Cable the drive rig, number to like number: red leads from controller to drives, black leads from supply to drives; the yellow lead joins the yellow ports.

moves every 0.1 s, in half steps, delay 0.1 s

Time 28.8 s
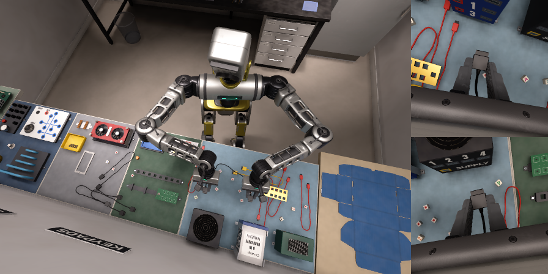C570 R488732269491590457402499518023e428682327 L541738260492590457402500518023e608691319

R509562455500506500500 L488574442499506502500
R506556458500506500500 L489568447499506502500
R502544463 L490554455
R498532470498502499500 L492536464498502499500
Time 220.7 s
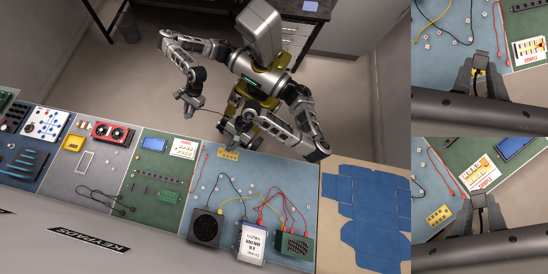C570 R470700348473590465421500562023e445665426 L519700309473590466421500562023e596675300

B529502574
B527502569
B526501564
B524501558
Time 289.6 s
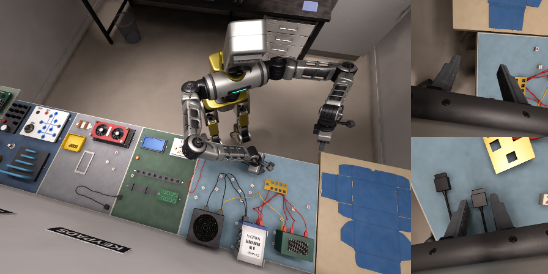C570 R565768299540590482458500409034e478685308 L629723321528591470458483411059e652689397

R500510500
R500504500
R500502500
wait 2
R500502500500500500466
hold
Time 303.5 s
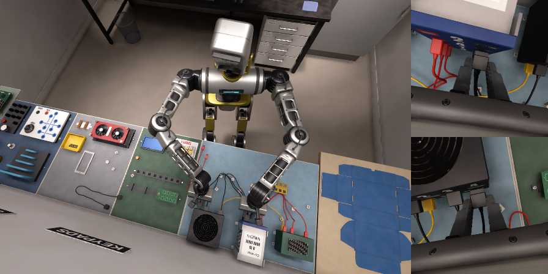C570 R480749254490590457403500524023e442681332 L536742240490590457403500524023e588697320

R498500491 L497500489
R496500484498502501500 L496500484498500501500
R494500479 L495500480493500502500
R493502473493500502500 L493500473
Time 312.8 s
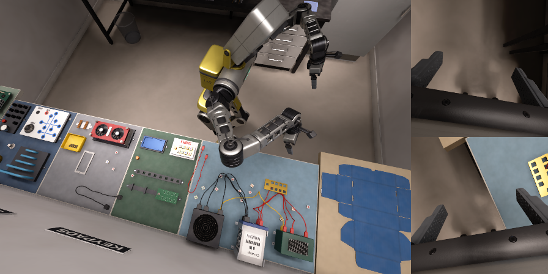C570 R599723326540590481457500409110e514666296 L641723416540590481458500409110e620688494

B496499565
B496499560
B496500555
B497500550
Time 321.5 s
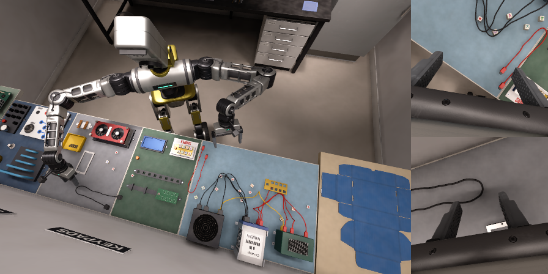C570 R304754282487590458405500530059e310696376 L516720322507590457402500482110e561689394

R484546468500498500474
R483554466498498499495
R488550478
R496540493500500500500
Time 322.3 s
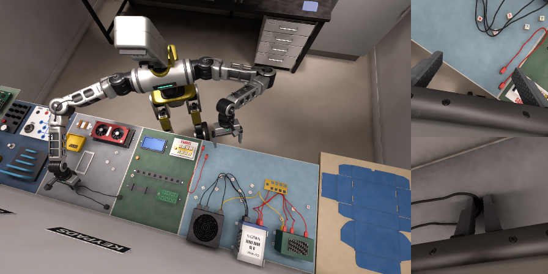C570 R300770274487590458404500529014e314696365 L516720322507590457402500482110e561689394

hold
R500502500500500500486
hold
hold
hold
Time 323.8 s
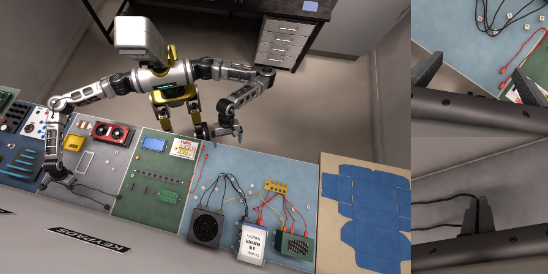C570 R303756274483590460405495530002e314694367 L516720322507590457402500482110e561689394

R537426488
R541430487501500502500
R544436486
R548440485
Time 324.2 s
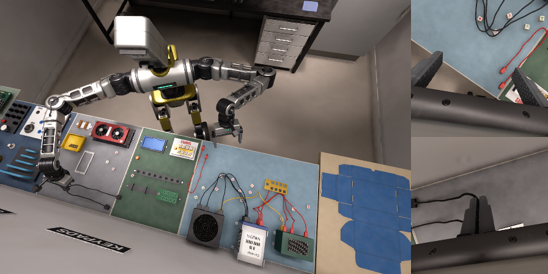C570 R311740271479589461405491531002e315690365 L516720322507590457402500482110e561689394

R548444485499500498500
R548446485499500496500
R548448485499498496500
R548448485499498496500
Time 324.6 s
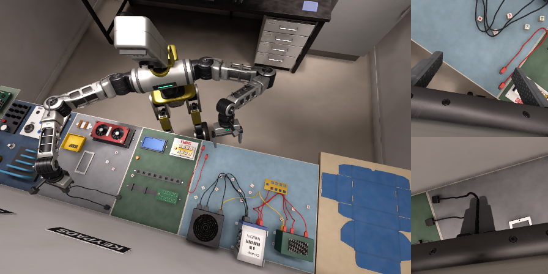C570 R321727268480590460405492531002e318686360 L516720322507590457402500482110e561689394

R544452486497498495500e518472482
R539458488
R532464491499500496500
R529470492499500496500
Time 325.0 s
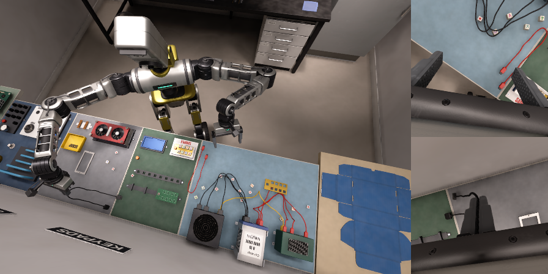C570 R331716265483590459405495530002e322680356 L516720322507590457402500482110e561689394

R525474493499498496500
R523476492
R521476492499500498500
R523476492499500498500
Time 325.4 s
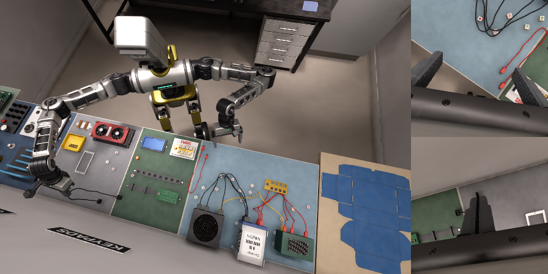C570 R337710263486590459404498529002e325678353 L516720322507590457402500482110e561689394

R523476494499500498500
R523476494499500498500
R523476492499498496500
R523478494
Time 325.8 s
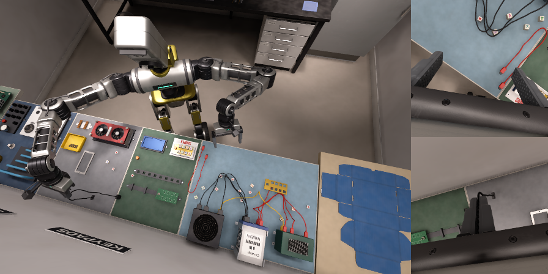C570 R342705262488590458404500529002e327675351 L516720322507590457402500482110e561689394

R514486496
hold
hold
hold
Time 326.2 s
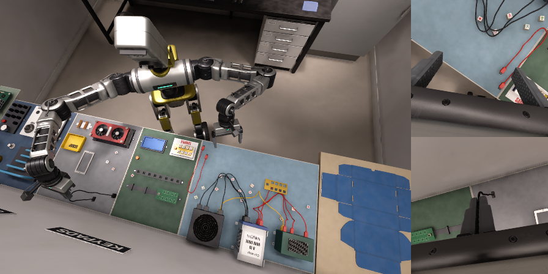C570 R345702261489590458404502528002e329674349 L516720322507590457402500482110e561689394

hold
hold
R507488498499500498500
R516472496
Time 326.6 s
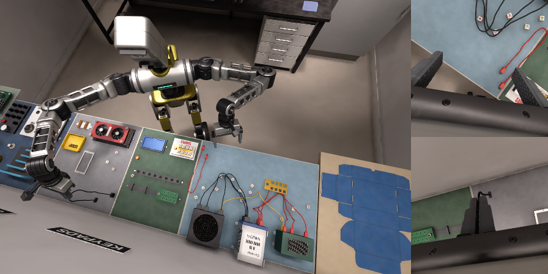C570 R345702260489590458404502528002e329674349 L516720322507590457402500482110e561689394

R516458496
R513452498501500498500
R514450502
R518450509500502500500e517472499
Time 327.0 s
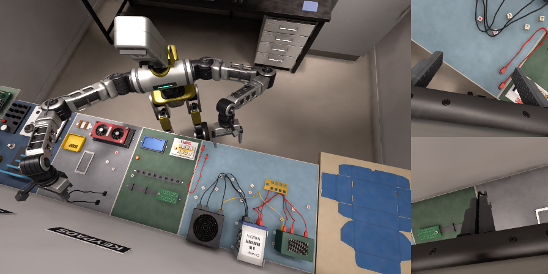C570 R348694260491590457404504528002e333671347 L516720322507590457402500482110e561689394

R527460521502504501500e514472502
R542472529504504499500
R551482534506504500500
R554486537507506498500
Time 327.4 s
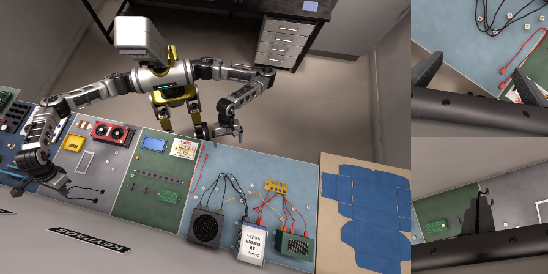C570 R354685264490591459405504530002e336665348 L516720322507590457402500482110e561689394

R555488539507506498500
R555488539507506498500
R557488540507506498500
R557488540507506498500e515480500
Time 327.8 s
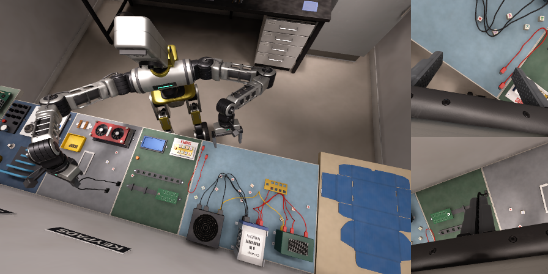C570 R366682272490592463406503535002e338663347 L516720322507590457402500482110e561689394

R556490537504506499500e516478501
R556490537506504500500e521480498
R557488540507504498500
R557488540507506498500
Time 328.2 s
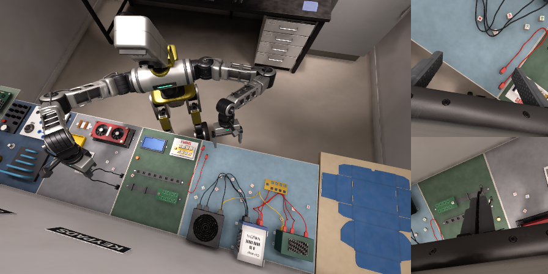C570 R379680280489594468408502539002e342658347 L516720322507590457402500482110e561689394

R558488538505506497500
R556488537505506497500e528472504
R555488539507506498500e530464511
R557488540507506498500e534464512
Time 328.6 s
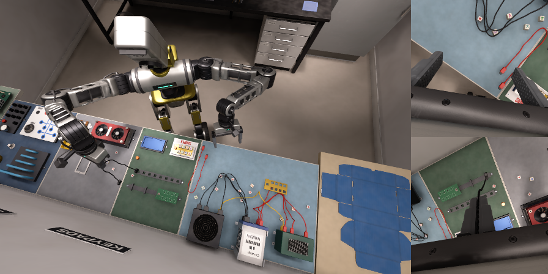C570 R391677289489595472410502543002e347654347 L516720322507590457402500482110e561689394

R558488538507506498500e534466512
R556488537506504500500e535472508
R550488536504504499500
R543492529505504497500
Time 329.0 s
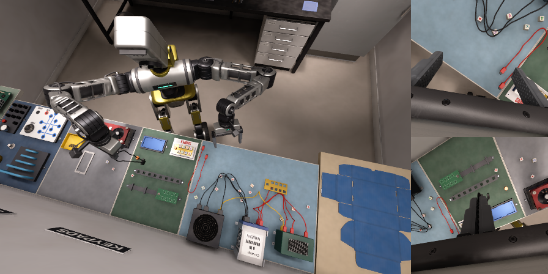C570 R404674297489597477412501547002e355646349 L516720322507590457402500482110e561689394

R531494522
R519496514502502499500
hold
R502498501
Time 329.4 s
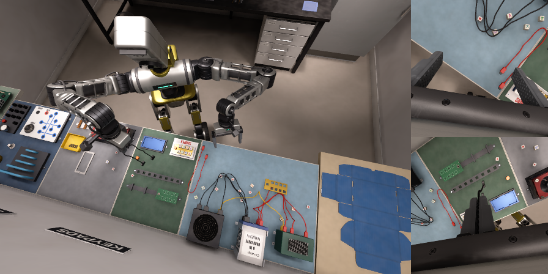C570 R411673302489597480413500549002e360645349 L516720322507590457402500482110e561689394

hold
hold
hold
hold
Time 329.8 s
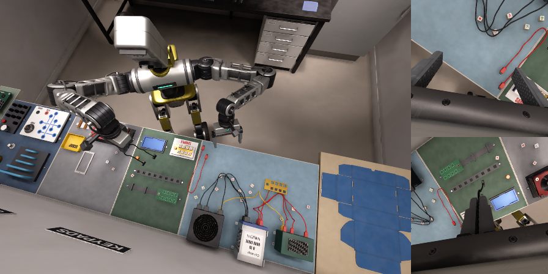C570 R412673302489597480413501549002e360645349 L516720322507590457402500482110e561689394

hold
hold
hold
hold
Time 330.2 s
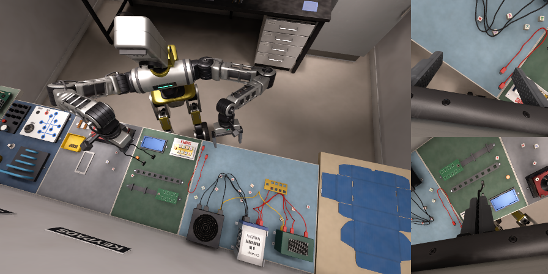C570 R412673302489597480413501549002e360645349 L516720322507590457402500482110e561689394

hold
hold
hold
hold
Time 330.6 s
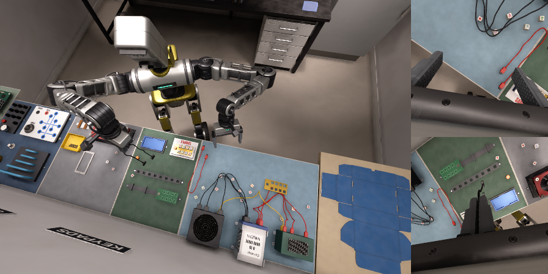C570 R412673302489597480413501549002e360645349 L516720322507590457402500482110e561689394

hold
hold
hold
hold
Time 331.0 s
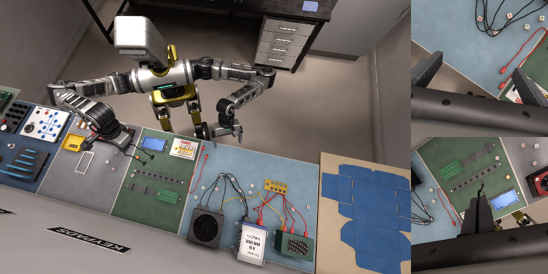C570 R412673302489597480413501549002e360645349 L516720322507590457402500482110e561689394

hold
hold
B495500506
B484500518
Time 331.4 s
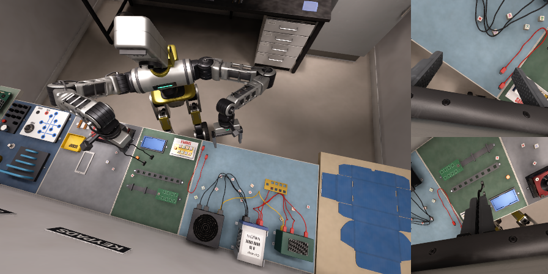C570 R412673302489597480413501549002e360645349 L516720322507590457402500482110e561689394

B472499532
R502496507 L502496507498498499500 B460498545
B451498556
R501500502 B444497565
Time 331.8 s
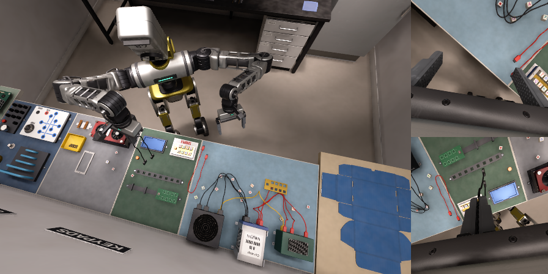C570 R422673314492598479408500539002e364645353 L523720345513590458404500471110e561689416

B440496570
L499500502 B438496572
B440496570
R500500500 B444496566
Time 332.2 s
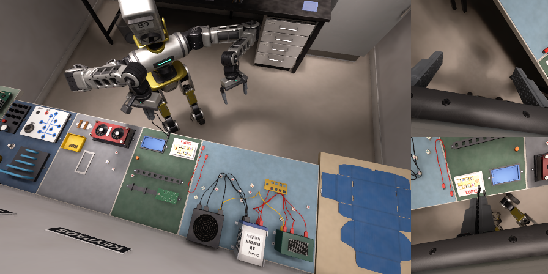C570 R437673340496597478402500519002e373645365 L529720392521590462413500451110e551689468

B450497558
L499500498 B458498548
B469499536
R499502496 B482499522
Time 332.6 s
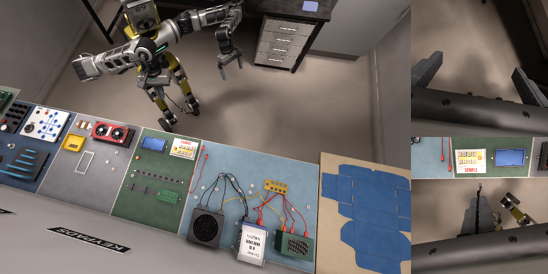C570 R445672362500597477400500502002e377644377 L527720428528590465422500437110e535689510

L500502494 B494500509
R500502494 B505500506
B515500512
B524501522
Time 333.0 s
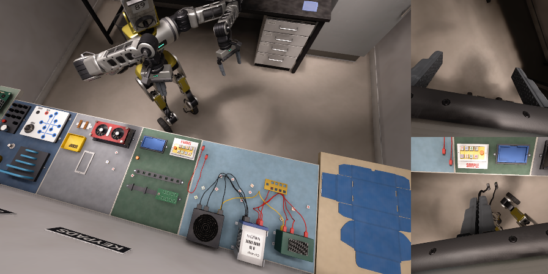C570 R447673364501597478400501498002e379645378 L527720433529590467425500434110e530689518

B532501532
R504500501 B539501540
L502500501 B546502546
B553503552
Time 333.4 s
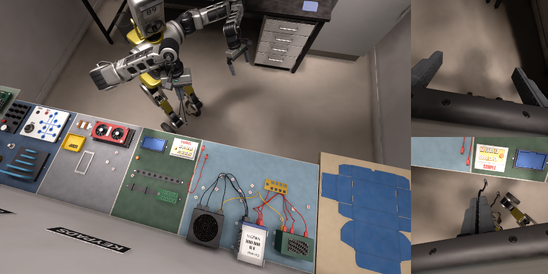C570 R469673358503597478401501488002e397645366 L542720435532590470432500427110e535689520

B558503558
R504502499 L502502501 B562504563
B566504565
B568504567
